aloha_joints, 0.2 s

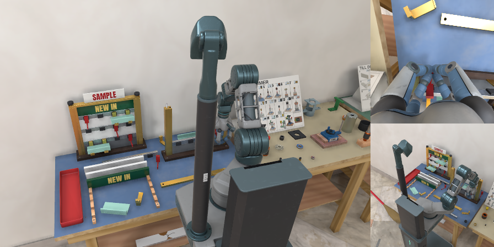R joints 49 -42 30 114 -2 37 -60, 527 -157 104, 0 3 -100, 58 82 3, 3, tips 0 -10 157, 11 0 157, 0 12 157, -11 0 157. Torso joints 593. Base. Camera -700 415 1096, 80 -24 -55, -28 -96 2
[0.859, -0.741, 0.523, 1.984, -0.041, 0.640, -1.048, 0.02, 0.000, -0.010, 0.157, 0.011, 0.000, 0.157, 0.000, 0.012, 0.157, -0.011, 0.000, 0.157, 0.593, 0.000, 0.000, 0.000]

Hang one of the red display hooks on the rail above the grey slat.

[0.854, -0.741, 0.540, 1.978, -0.034, 0.627, -1.052, 0.00, 0.000, -0.004, 0.153, -0.002, 0.001, 0.150, 0.000, -0.001, 0.150, 0.002, 0.001, 0.149, 0.593, 0.000, 0.000, 0.000]
